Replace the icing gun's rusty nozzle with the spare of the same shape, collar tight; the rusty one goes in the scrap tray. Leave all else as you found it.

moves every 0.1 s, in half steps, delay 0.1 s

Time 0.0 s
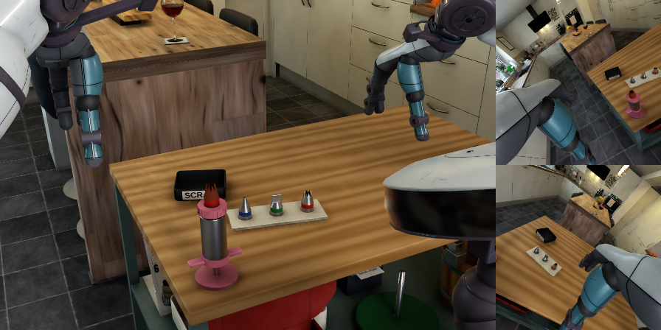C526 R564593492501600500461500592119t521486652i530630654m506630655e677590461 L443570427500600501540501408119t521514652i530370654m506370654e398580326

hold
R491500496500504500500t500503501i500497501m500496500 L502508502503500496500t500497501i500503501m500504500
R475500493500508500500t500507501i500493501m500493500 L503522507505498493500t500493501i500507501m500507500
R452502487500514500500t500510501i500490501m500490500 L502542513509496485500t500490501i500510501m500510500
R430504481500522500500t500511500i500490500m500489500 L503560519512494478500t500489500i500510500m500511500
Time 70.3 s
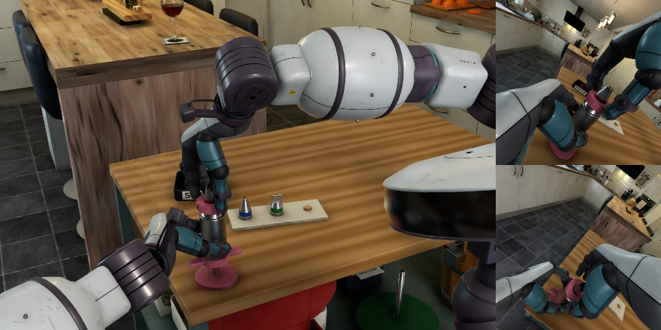C526 R481618469504600492447509584059t521518653i530598654m505598654e604574477 L478639468569547555562500422039t521474653i529415655m506415654e395621321

R503506496511484506500
R502504498506490503500
hold
hold
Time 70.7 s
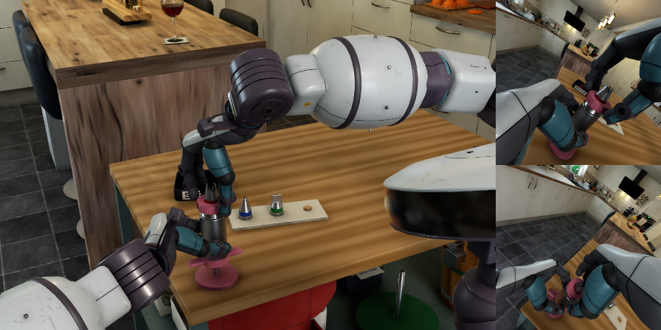C526 R481619469501600500438501579059t521518653i530598654m505598654e609576477 L478639468569547555562500422039t521474653i529415655m506415654e395621321

Rt500502500i500499500m500499500
Rt500506500i500495500m500495500
hold
Ri500495500m500495500
Rt500504500i500496500m500495500
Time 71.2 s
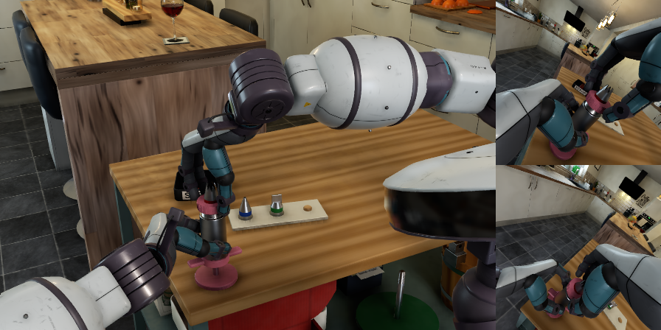C526 R481619469500600500438501578051t521522653i530594654m506594654e609576477 L478639468569547555562500422039t521474653i529415655m506415654e395621321

Ri500496500m500495500
Rt500498500i500496500m500495500
Ri501500500m500495500
Rt500503500m501500500
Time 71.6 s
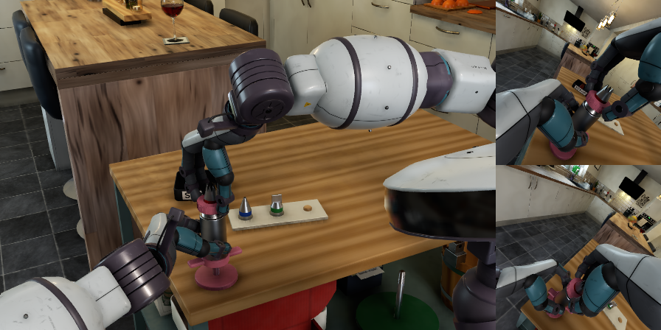C526 R481619469500600500438501578046t521523653i530590654m506589654e609576477 L478639468569547555562500422039t521474653i529415655m506415654e395621321

Rt501509499i500497499m500499499
Rt501514498i499493499m500498499
Rt501513498i499492499m500496499
Rt501513498i500492499m500495499
Rm500494499
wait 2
R500502502500524500500
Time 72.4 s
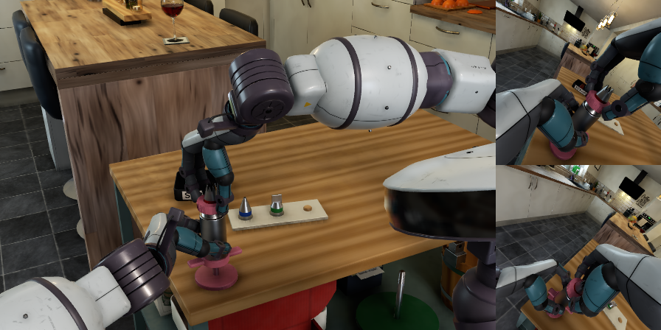C526 R481619468500600500438501578042t521525653i530589654m505588654e609576477 L478639468569547555562500422039t521474653i529415655m506415654e395621321

R500502502500552500500
R498502500500580500500
R498504500500596498500e409454475
R498504500498604498500e399436461
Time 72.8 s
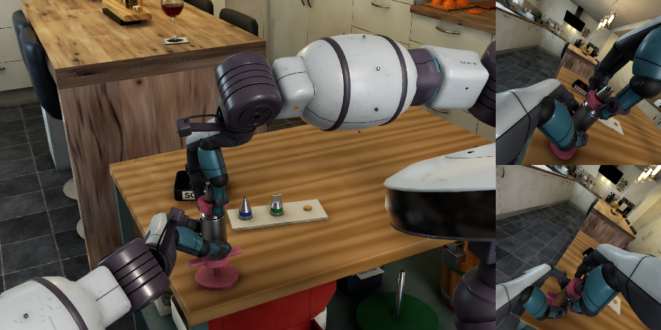C526 R481619469499600499466501594042t521525653i530589654m505587654e602572476 L478639468569547555562500422039t521474653i529415655m506414654e395621321

R500504500499608496500e401426451
R502504500501608496500e403426444
R500504500501608496500
R500506500499608496500e415468454
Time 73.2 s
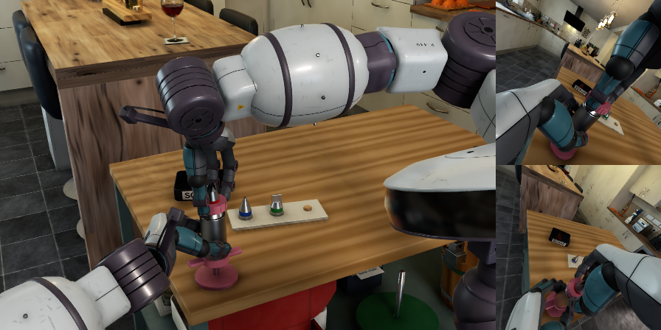C526 R482619469499600499539501592042t521525653i530589654m505587654e583559467 L478639468569547555562500422039t521474653i529415655m506415654e395621321

R502508500498606498500e423454445 Lt503468491i500521493
R502506498498606498500e430446438
R502506498498608498500e439460446
R500506500498608498500e450482462
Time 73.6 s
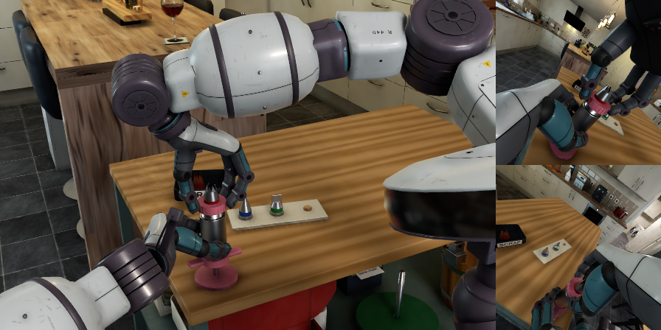C526 R482619469499600500592501540042t522525653i531589654m505587654e567550456 L478639468569547555562500422039t521474653i530416655m506415654e395621321

R500506500498608500500e468502484
R502506498496606499500
R502506498496606499500t499513498m501496499
R500506498496608499500
